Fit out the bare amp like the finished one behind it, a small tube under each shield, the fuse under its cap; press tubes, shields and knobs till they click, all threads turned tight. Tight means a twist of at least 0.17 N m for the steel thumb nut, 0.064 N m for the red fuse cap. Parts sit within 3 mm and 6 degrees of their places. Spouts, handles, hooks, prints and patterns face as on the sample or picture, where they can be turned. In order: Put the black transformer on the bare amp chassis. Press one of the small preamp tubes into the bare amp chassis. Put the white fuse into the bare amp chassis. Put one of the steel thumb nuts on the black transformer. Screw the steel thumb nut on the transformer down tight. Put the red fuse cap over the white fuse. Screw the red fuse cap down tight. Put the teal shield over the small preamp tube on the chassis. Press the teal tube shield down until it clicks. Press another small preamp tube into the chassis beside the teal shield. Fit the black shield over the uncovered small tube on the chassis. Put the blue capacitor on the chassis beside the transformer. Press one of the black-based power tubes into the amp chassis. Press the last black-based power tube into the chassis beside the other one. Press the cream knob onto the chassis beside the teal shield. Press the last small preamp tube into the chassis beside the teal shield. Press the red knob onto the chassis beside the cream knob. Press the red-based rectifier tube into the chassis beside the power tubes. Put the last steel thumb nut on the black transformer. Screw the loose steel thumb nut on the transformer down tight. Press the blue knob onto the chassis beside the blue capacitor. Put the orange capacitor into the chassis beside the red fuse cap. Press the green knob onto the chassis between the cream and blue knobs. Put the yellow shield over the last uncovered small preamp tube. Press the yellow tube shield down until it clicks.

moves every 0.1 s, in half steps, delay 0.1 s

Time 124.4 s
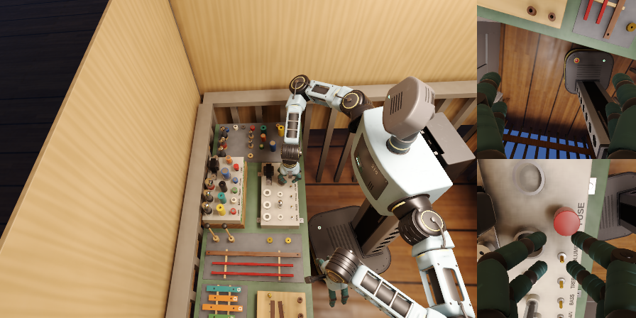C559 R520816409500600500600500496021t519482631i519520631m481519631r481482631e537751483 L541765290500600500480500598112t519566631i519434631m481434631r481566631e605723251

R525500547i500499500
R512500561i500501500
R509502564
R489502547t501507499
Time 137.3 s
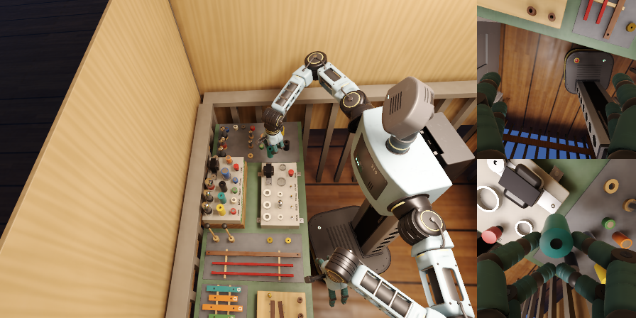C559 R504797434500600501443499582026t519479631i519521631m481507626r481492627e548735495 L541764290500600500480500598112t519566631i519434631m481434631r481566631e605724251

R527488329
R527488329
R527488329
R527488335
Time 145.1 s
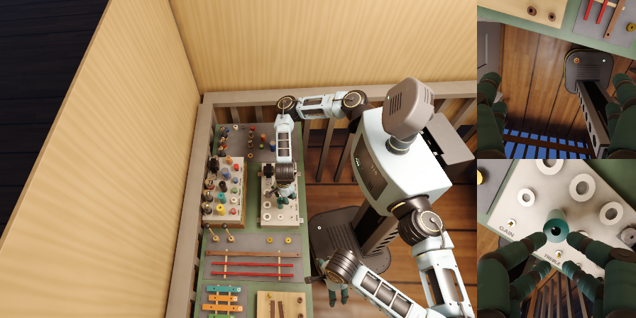C559 R510805383500600500443500582018t519483631i519518631m481513631r481487631e521753459 L541764290500600500480500598112t519566631i519434631m481434631r481566631e605724251

Rt500504500i500496500m500495500r500505500
R502504501t500504500i500502500m500495500r500505500
R501508502t500504500m500495500r500505500
R501512502t500504500m500496500r500505500
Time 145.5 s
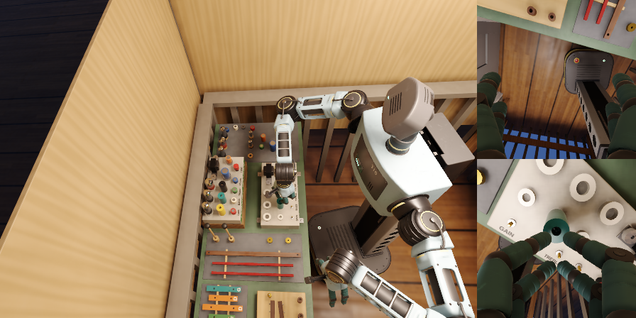C559 R510806383500600500443500582011t519489631i519516631m481507631r481492631e521753459 L541764290500600500480500598112t519566631i519434631m481434631r481566631e605724251

R501514502t500504501
R503514503t500504500
R503514503t500505500
R503514503t500507497i500490497m500487494r500513494
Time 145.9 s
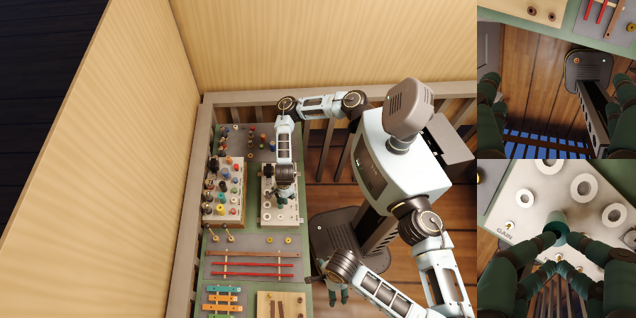C559 R510808383500600500443500582009t519493631i519518631m481507632r481494632e522754459 L541764290500600500480500598112t519566631i519434631m481434631r481566631e605724251

R502514501t500517490i500472487m500470482r500529481
R501518504t500525482i500458472m500458464r500542464
R499520504t500524480i500461468m500456456r500544456
R499524504499500498500t500525480i500461467m500456455r500544454
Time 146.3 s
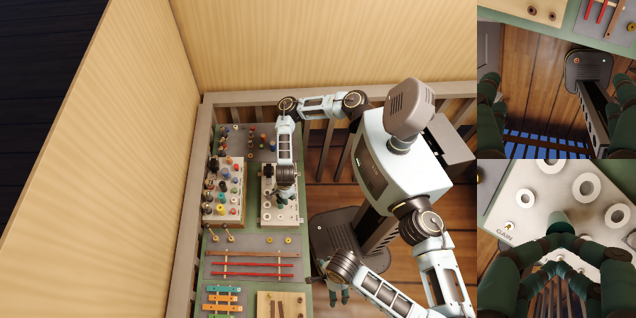C559 R511809383499600500443500582000t519500627i519509628m481504631r481495631e522754459 L541764290500600500480500598112t519566631i519434631m481434631r481566631e605724251

R499526504m500456455r500545454
R501530504i500462469
R501534502
R499538504i500463470
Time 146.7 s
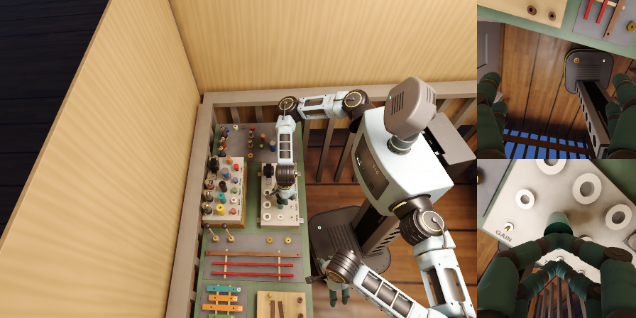C559 R511810382498600499443500582000t519499627i519508626m481504631r481496631e522755459 L542764290500600500480500598112t519566631i519434631m481434631r481566631e605723251

R499542504
R497502503501500498500
R494502502500500500500i500464472
hold
